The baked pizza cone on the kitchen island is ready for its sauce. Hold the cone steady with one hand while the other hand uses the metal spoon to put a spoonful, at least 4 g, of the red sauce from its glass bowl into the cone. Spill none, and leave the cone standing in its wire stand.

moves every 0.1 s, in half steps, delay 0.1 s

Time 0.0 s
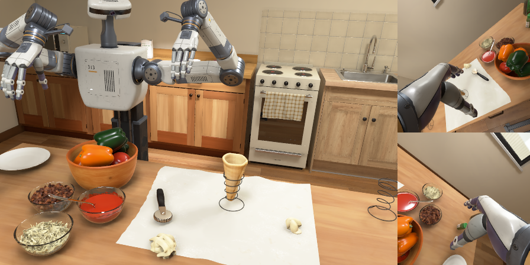C522 R378569487500600500476500403096t515488623i521606624m504606625r487607622l472604602e322549560 L486560523500600500524500597096t515512623i521394624m504394625r487393622l472396602e535570586

hold
B500502504
B500507514
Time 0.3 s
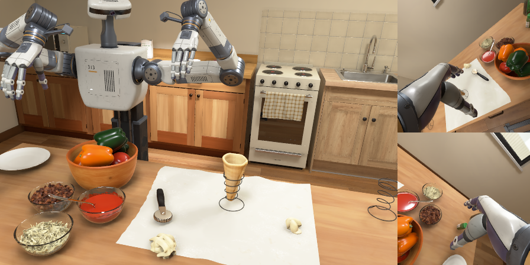C522 R378569487500600500476500403096t515488623i521606624m504606625r487607622l472604602e322549560 L486560523500600500524500597096t515512623i521394624m504394625r487393622l472396602e535570586

B500513527
B500520541
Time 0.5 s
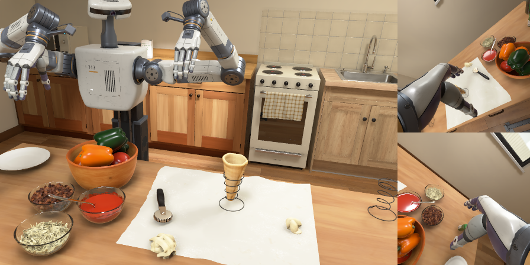C522 R382569486500600500478500402096t515488623i521606624m504606625r487607622l472604602e324549558 L489560525500600500522500598096t515512623i521394624m504394625r487393622l472396602e537570587

B501526554
B503531564
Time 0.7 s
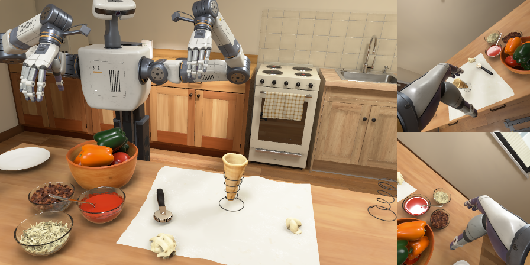C522 R397569484500600500485500401096t515488623i521606624m504606625r487607622l472604602e332549553 L501560530500600500515500599096t515512623i521394624m504394625r487393622l472396602e543570594

B504535570
B506537575
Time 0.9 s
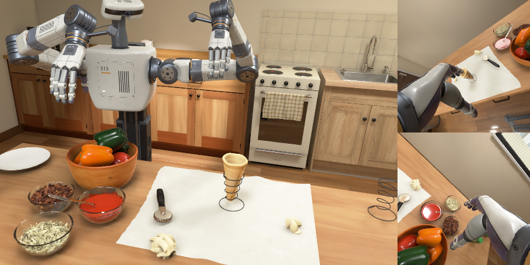C522 R419569482500600500494500400096t515488623i521606624m504606625r487607622l472604602e346549545 L518560537500600500506500600096t515512623i521394624m504394625r487393622l472396602e553570605

B509538577
B510536576
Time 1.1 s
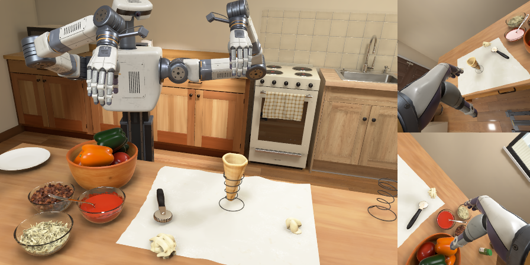C522 R444569481500600500506500400096t515488623i521606624m504606625r487607622l472604602e365549536 L537560548500600500495500600096t515512623i521394624m504394625r487393622l472396602e564570618

B511534573
B513530567
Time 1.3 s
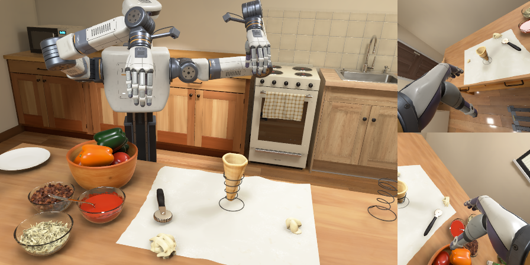C522 R470570482500600500517500401096t515488623i521606624m504606625r487607622l472604602e384549528 L554561559500600500483500599096t515512623i521394624m504394625r487393622l472396602e572570632

B513526559
B510521548
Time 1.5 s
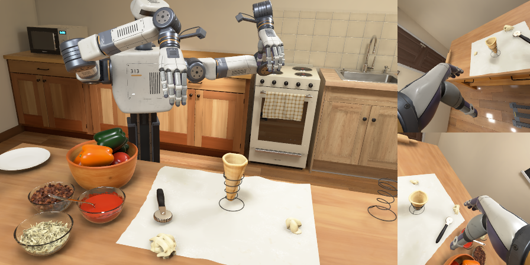C522 R490569485500600500526500403096t515488623i521606624m504606625r487607622l472604602e402549522 L567561569500600500474500597096t515512623i521394624m504394625r487393622l472396602e579570645

B508514535
B506508521
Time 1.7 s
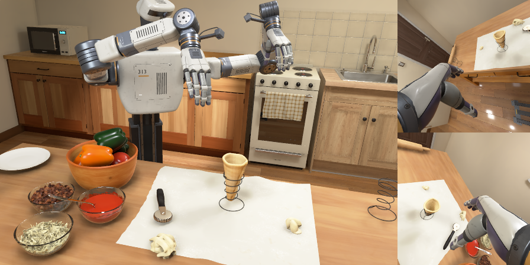C522 R505570488499600500532500405096t515488623i521606624m504606625r487607622l472604602e415549519 L576561577499600500468500595096t515512623i521394624m504394625r487393622l472396602e582570654

hold
hold
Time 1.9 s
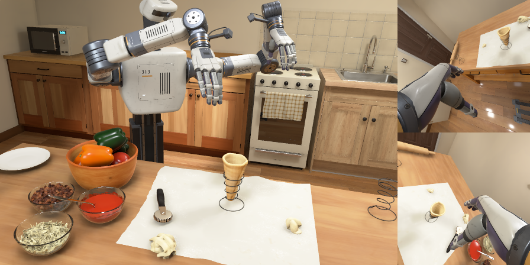C522 R510569489499600500535500406096t515488623i521606624m504606625r487607622l472604602e421549517 L578561580500600500465500594096t515512623i521394624m504394625r487393622l472396602e584570659

hold
hold
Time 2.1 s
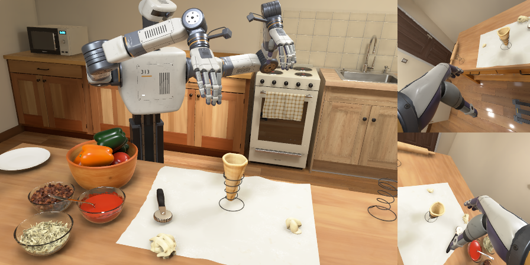C522 R509569489500600500535500406096t515488623i521606624m504606625r487607622l472604602e422549517 L577560579500600500466500594096t515512623i521394624m504394625r487393622l472396602e584570659

hold
hold
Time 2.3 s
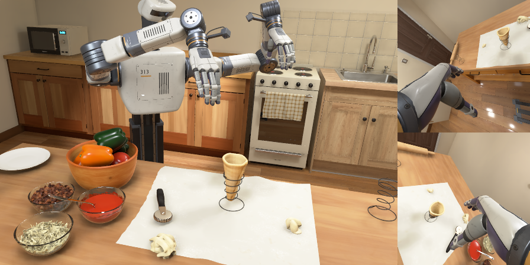C522 R508569489500600500535500406096t515488623i521606624m504606625r487607622l472604602e421549517 L577560579500600500466500594096t515512623i521394624m504394625r487393622l472396602e584570659

hold
hold
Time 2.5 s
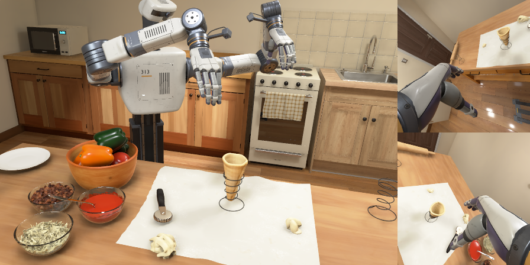C522 R509569489500600500535500406096t515488623i521606624m504606625r487607622l472604602e421549517 L578560579500600500466500594096t515512623i521394624m504394625r487393622l472396602e584570659

hold
hold
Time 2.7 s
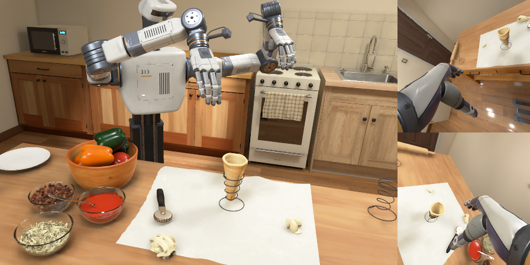C522 R509569489500600500535500406096t515488623i521606624m504606625r487607622l472604602e421549517 L577560579500600500466500594096t515512623i521394624m504394625r487393622l472396602e584570659

hold
hold
Ri499500500m500490500r500497501
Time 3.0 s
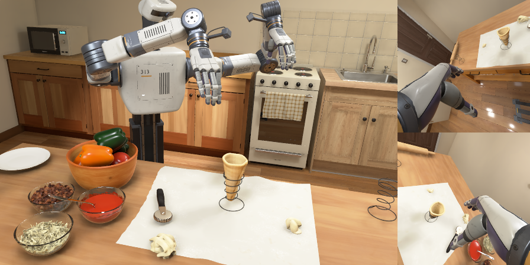C522 R509569489500600500535500406096t515488623i521606624m504606625r487607622l472604602e421549517 L578560579500600500466500594096t515512623i521394624m504394625r487393622l472396602e584570659

Ri497500500m500466493r500476499l501488505
Ri495500500m501445471r501442481l504457504
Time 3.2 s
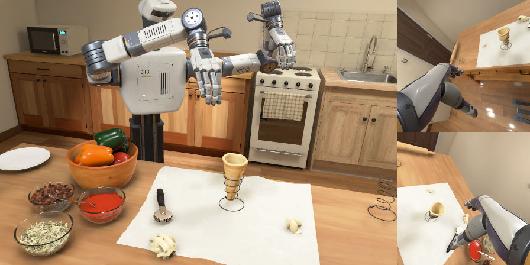C522 R509569489500600500535500406096t515488623i521606624m504604625r487606622l472604602e421549517 L578560579500600500466500594096t515512623i521394624m504394625r487393622l472396602e584570659

Ri495500500m502450457r502439455l507437481
Rm502472461r503460449l506449456
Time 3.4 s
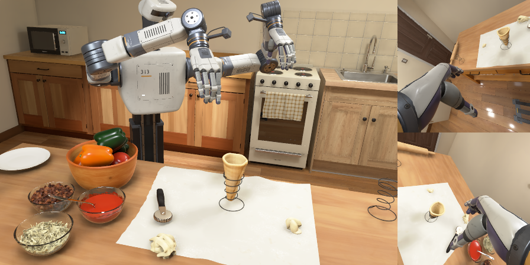C522 R509569489500600500535500406085t515488623i518605624m504572617r487579620l473589608e421549517 L577560579500600500466500594096t515512623i521394624m504394625r487393622l472396602e584570659

Rm501491479r502488463l503476457
Rm501498492l500498474
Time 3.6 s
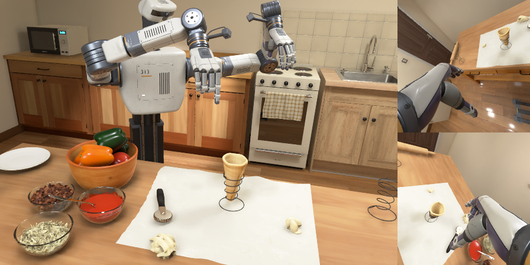C522 R509569489500600500535500406072t515488623i516605624m506545585r489540582l478541587e421549517 L578560579500600500466500594096t515512623i521394624m504394625r487393622l472396602e584570659

Rm500499494l500501494
Rl501500498
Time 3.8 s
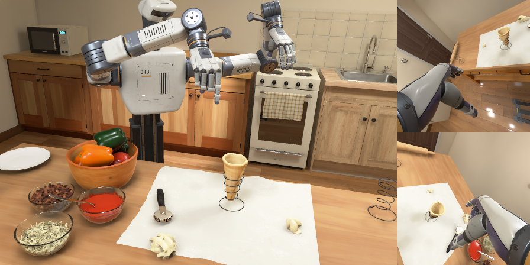C522 R509569489500600500535500406071t515488623i515605624m506544579r490539568l478538563e421549517 L578560579500600500466500594096t515512623i521394624m504394625r487393622l472396602e584570659

Rm500500497r500501499l501500498 Lr500504501
Li501500500m501500500r500524499l501512505
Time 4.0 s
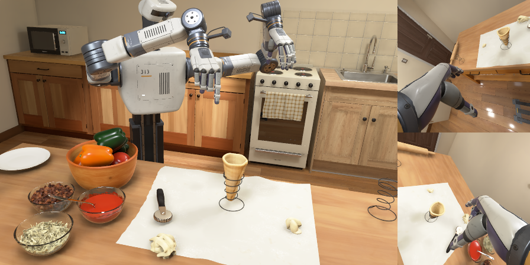C522 R509569489500600500535500406071t515488623i515605624m506543575r490539567l479538562e421549517 L577560579500600500466500594096t515512623i521394624m504394625r487393622l472396602e584570659

Li502500500m502500500r501558481l504543504
Lr502560455l507563481
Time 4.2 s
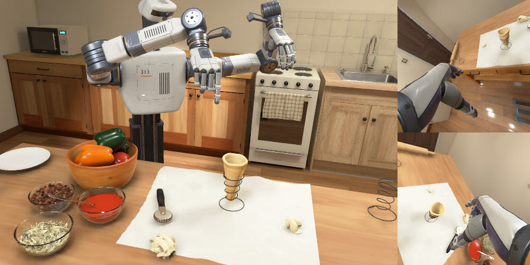C522 R509569489500600500535500406071t515488623i515605624m506543574r490540566l479539560e421549517 L578560579500600500466500594096t515512623i521394624m504394625r487400622l472398603e584570659

Li502500500r503540449l506551456
Ll503524456
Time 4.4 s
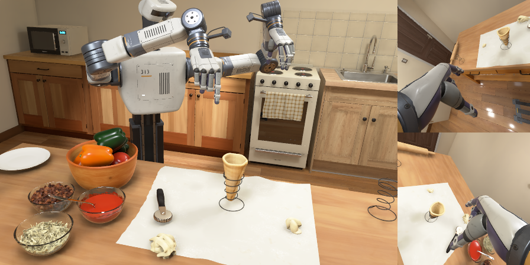C522 R509569489500600500535500406071t515488623i515605624m506543574r490540566l479539560e421549517 L577560579500600500465500594096t515512623i523395624m506394625r488448604l476438606e584570659

Lr501501487l500502475
Lr500500497l500500494
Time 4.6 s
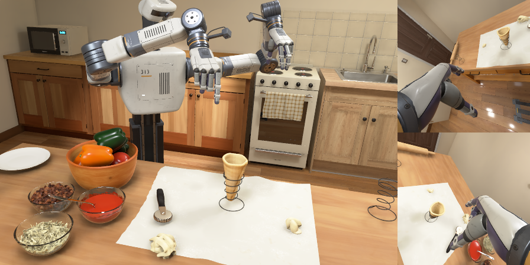C522 R509569489500600500535500406071t515488623i515605624m506543574r490540566l479539560e421549517 L577560579500600500465500594096t515512623i524395624m506394625r490461572l479463569e584570659

Lr500499496l500499497
hold
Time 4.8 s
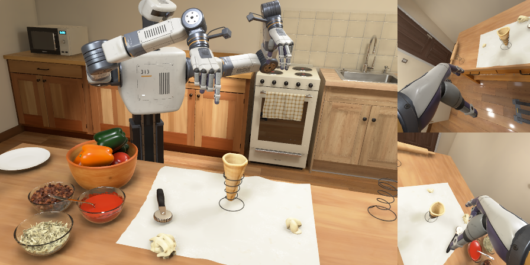C522 R509569489500600500535500406071t515488623i515605624m506543574r490540566l479539560e421549517 L577560579500600500465500594096t515512623i524395624m506394625r490460569l478461562e584570659

Lr500500498
hold
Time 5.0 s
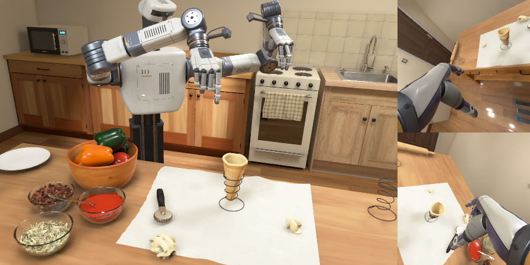C522 R509569489500600500535500406071t515488623i515605624m506543574r490540566l479539560e421549517 L577560579500600500466500594096t515512623i524395624m506394625r490460567l478461561e584570659

Le497494507
hold
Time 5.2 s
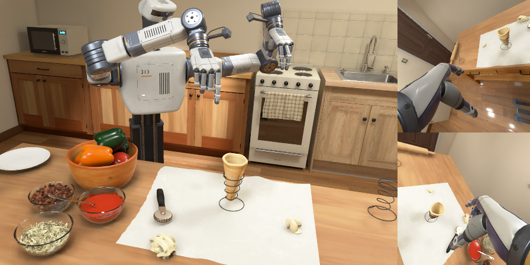C522 R509569489500600500535500406071t515488623i515605624m506543574r490540566l479539560e421549517 L577560579500600500466500594096t515512623i524395624m506394625r490460566l478461560e584570659

Le495488512
hold
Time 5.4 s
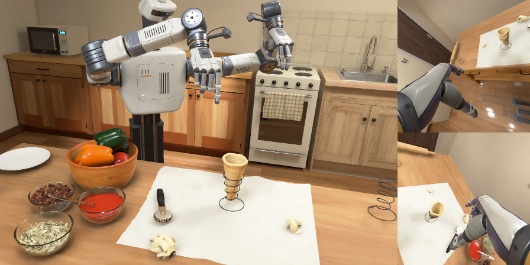C522 R509569489500600500535500406071t515488623i515605624m506543574r490540566l479539560e421549517 L578560579500600500465500594096t515512623i524395624m506394625r490460566l478461560e583569660

Le495490512
Le493490516
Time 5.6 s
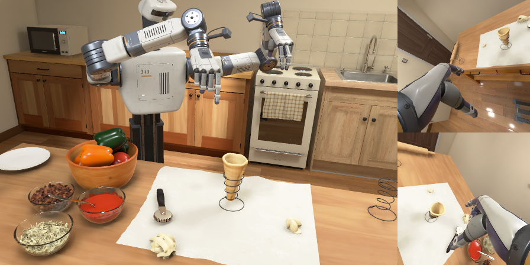C522 R509569489500600500535500406071t515488623i515605624m506543574r490540566l479539560e421549517 L578560579500600500465500594096t515512623i524395624m506394625r490460566l478461560e583568661

Le490482519
Le489480521
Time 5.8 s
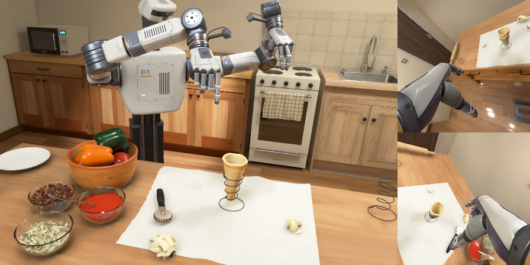C522 R509569489500600500535500406071t515488623i515605624m506543574r490540566l479539560e421549517 L577560579500600500466500594096t515512623i524395624m506394625r490460566l478461560e582567662

Le486476526
Le479464532
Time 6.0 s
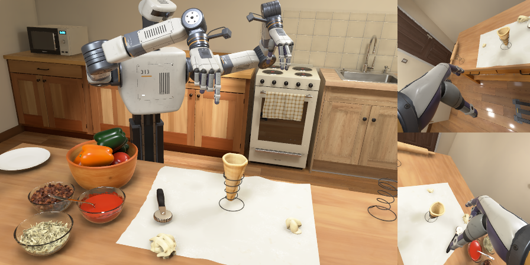C522 R509569489500600500535500406071t515488623i515605624m506543574r490540566l479539560e421549517 L578560579500600500466500594096t515512623i524395624m506394625r490460566l478461560e581565664

Rt500501501i500498501 Lt500499500i500501500m500501500e472454537
R491502496t500512501i500483499 L504504499498496500500t500496501i500505501m500502500l501500499e476466530
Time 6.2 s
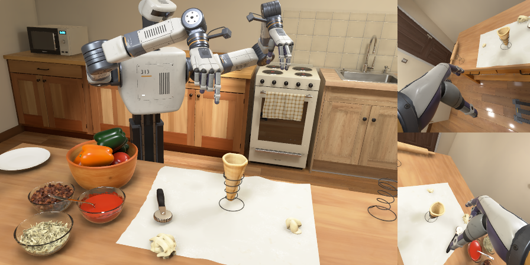C522 R509569489500600500535500406071t515488623i515605624m506543574r490540566l479539560e421549517 L578560579500600500466500594096t515512623i524395624m506394625r490460566l478461560e579562667

R475506491499502504500 L509510496497492503500t500486504i499510503m500507501r500499498l501500498
R451512483497502507500t500514501i500487496 L518522490496484507500t500491502i500505501m500503500r500499499l501500499
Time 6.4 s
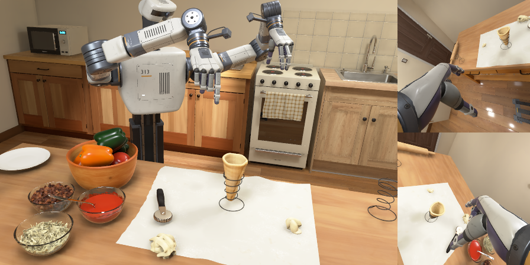C522 R508569489500600500535500406067t515490623i515601625m506543574r490540566l479539560e421549517 L578561579500600500465500594096t515511623i524397625m506395625r490460566l478461560e576558671

R428518474496504511500i501487483 L529532485496476509500t500500501i500499500m500502500
R406522467497504513500t500503498i501488485 L535540482495470512500r500500501l500500501
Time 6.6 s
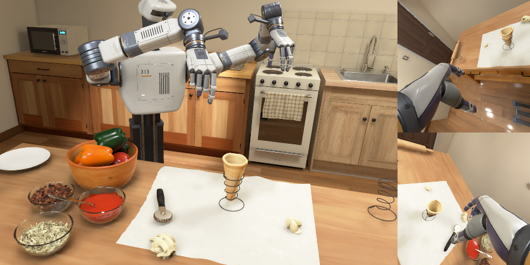C522 R504570487498600499534500406050t515501626i515588623m506543574r490540566l479539560e418549516 L579562579498600498460501592087t515502626i523402627m506399626r490460565l479461559e577559671

R395524465497506515500t500506493 L537544481493466512500i500497499
R391524464497504515500t500510486 L537546481493466512500
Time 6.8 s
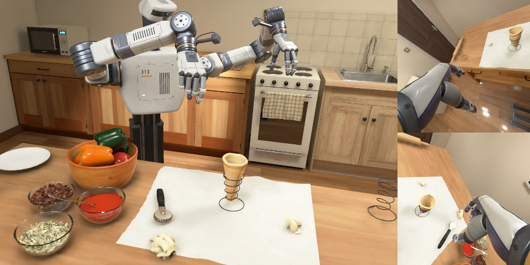C522 R495573484493600498532500405042t515504625i516578611m506543574r490540566l479539560e411550514 L583566577494600496451500587092t515506625i524399626m506398626r490460566l479461559e577561671

R393526464497506515500t501511483 L537548481493466512500
R395526463497506515500t500508490i500499499 L535552475493464512500
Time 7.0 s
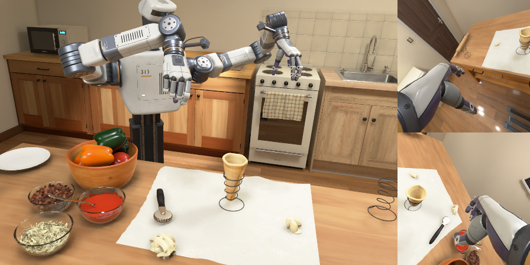C522 R484575480489599497531501405035t516509619i516576608m506543574r490540566l479539560e402551513 L586571574490599493441500581093t515507624i524399625m506398626r490460566l479461560e577562672

R395528463496506517500t500503503i501494498m500500499r500500498l500500498 L532558472491464512500
R395532463496504517500t500499502i499500500m500501500r499500500l500500499 L529560466491464512500
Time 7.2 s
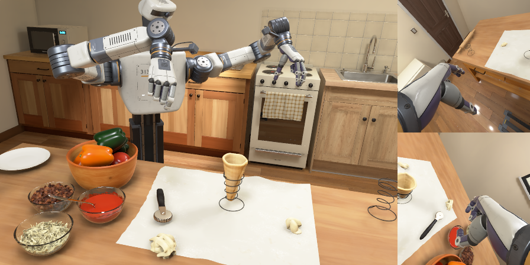C522 R473577477484599496529501404029t516516609i516576608m506543574r490540566l479539560e394553512 L590576572487598489432499573094t515507624i524399625m506398626r490460566l479461560e577561672

R395536465497504515500t500502498i500498500m500501500 L525558465490466511500
R400544466497506515500t500508494i500496499m500500498r500500498l500501498 L519560460488466511500
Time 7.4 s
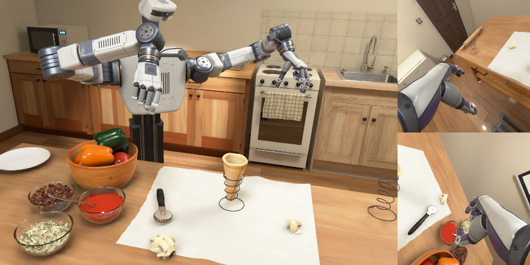C522 R462581473478597495527501404027t516516613i517573606m506544574r490540565l479539559e387554512 L593582569484597484423498564094t515507624i524399625m506398626r490460566l479461560e577562672

R402552468495506515500t500501495i500502500m500499500r500500501l500500501 L514564456486466510500
R404556467496506517500t500497500i500501500l500500501 L506562447484466510500
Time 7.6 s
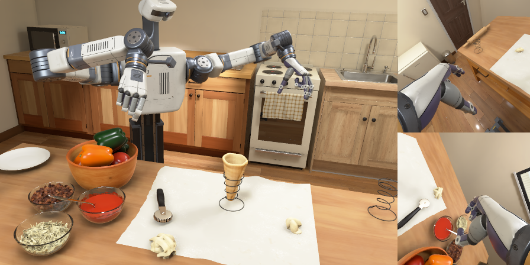C522 R452585470473596494525501403024t516519609i517572607m506544574r490540565l479539559e379556513 L595588565482596478417497555094t515507624i524399625m506398626r490460566l479461560e578563670

R404558467495504515500t500497499i499505501 L498558439483466508500
R406558467497504515500 L486546431481468508500
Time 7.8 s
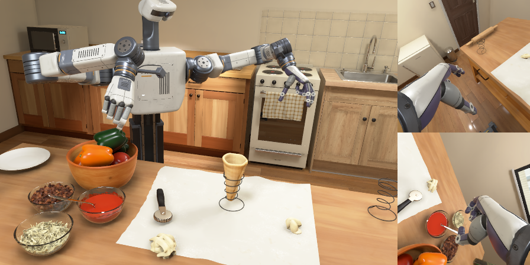C522 R442590466467594493523501403024t516519607i517574607m506543573r490540566l478539559e372559514 L596594559482594471411497545094t515507624i524399625m506398626r490460566l479461560e580566667

R404560467495504515500 L474536424477470507500
R404560467495506515500 L458526417473474506500
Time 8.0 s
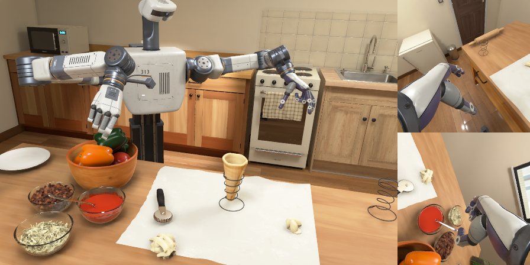C522 R432596463463592493522501402026t516518607i516575607m506543574r490540566l478539560e366562516 L595599552483591463406496535094t515507624i524399625m506398626r490460566l479461560e583572661

R404562467495506515500 L447518414470478505500
R413566471497506515500 L432510413470482505500e505606398
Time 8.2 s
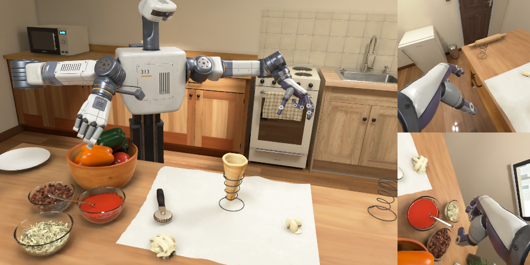C522 R423602460458590492520501402026t516518606i516576607m506543574r490540566l478539560e361565518 L591602544484587454404497526094t515507624i524399625m506398626r490460566l479461560e586582653

R426574474497504513500 L425506417470486505500
R448584481496502511500 L416504423470492505500
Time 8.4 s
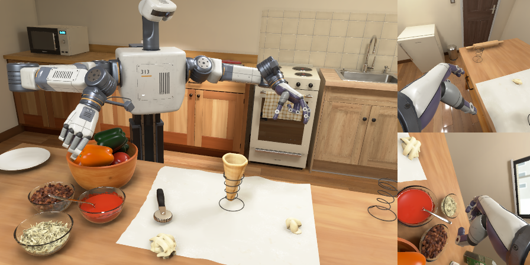C522 R413608457453588492518501402026t516518606i516576607m506543574r490540566l478539560e356568520 L585602535486582444402498520094t515507624i524399625m506398626r490460566l479461560e586592643

R471590490497502507500 L413504428468496503500
R489580496497502505500 L408504433468500503500
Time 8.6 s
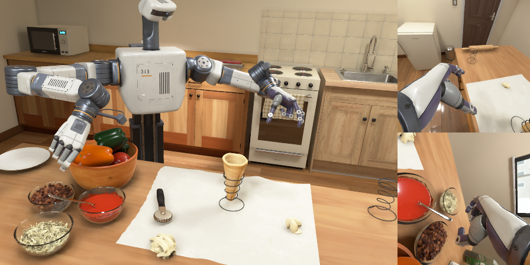C522 R407616455449586492517501401026t516518606i516576607m506543574r490540566l478539560e353571521 L577603527487575435402498517094t515507624i524399625m506398626r490460566l479461560e585600633

R498566499 L405510438470502503500e473560428
R500544500 L404514442470504505500e468556436
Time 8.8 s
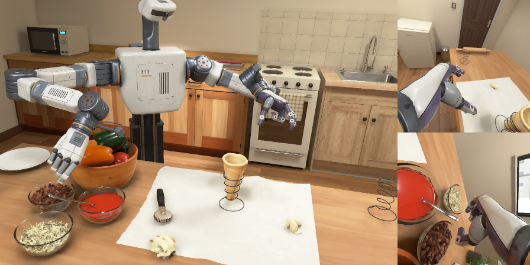C522 R406625454448585492516500401026t516518606i516576607m506543574r490540566l478539560e353574521 L567603520487567427401499517094t515507624i524399625m506398626r490460566l479461560e583607625

R500530502 L403518445470506505500e462558441
R500516502500500500500 L403522445472508504500e454562445
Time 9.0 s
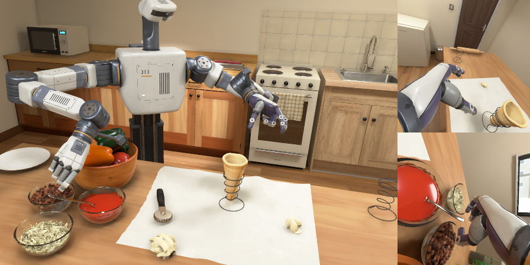C522 R406630454447584491516500401026t516518606i516576607m506543574r490540566l478539560e354576520 L558604514485560421402499518094t515507624i524399625m506398626r490460566l479461560e580613619

L409530443474508504500e451560448
L428534445480506503500
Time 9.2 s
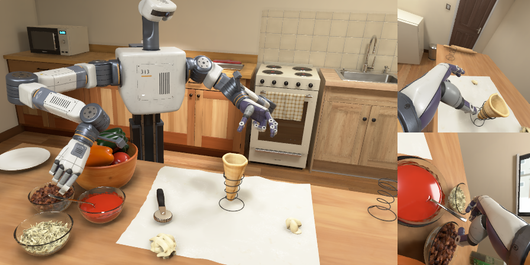C522 R406632454447584491516500401026t516518606i516576607m506543574r490540566l478539560e354577520 L548605508482551416402499521094t515507624i524399625m506398626r490460566l479461560e575619613

L451536450488504503500
L472530461494504501500
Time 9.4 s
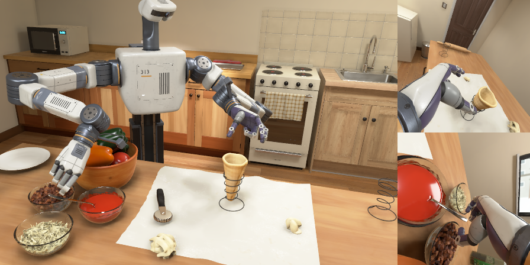C522 R406632454447584491516500401026t516518606i516576607m506543574r490540566l478539560e354577520 L540608502480545413403500523094t515507624i524399625m506398626r490460566l479461560e571624608

L486522475
L495512487
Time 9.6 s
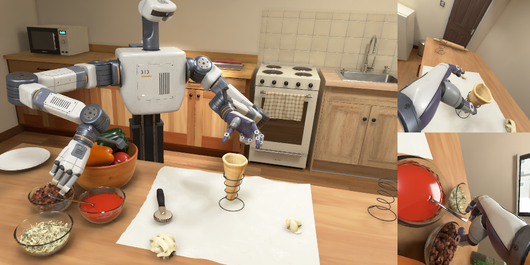C522 R406632454447584491516500401026t516518606i516576607m506543574r490540566l478539560e354577520 L537611498478543412403500524094t515507624i524399625m506398626r490460566l479461560e567627606

hold
hold
